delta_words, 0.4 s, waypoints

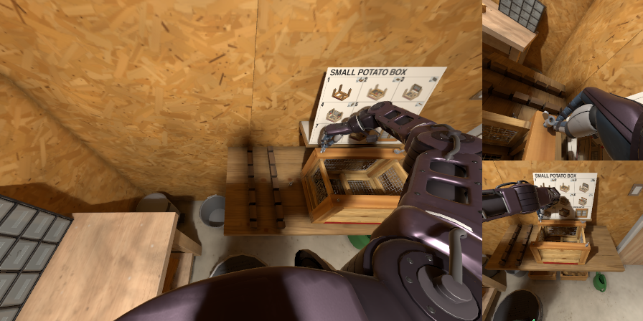R 345 505 436, -7 100 -6, -92 -4 38, 0, tips 12 35 105, 14 46 105, 5 38 53, -8 35 48, -18 34 44. Base. Head -11 54. Camera 754, 0 81 58, 100 0 0

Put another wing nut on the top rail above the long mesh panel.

R down 2 away 1t502512496i502488495m500500500r500500500l500500500 B500500500
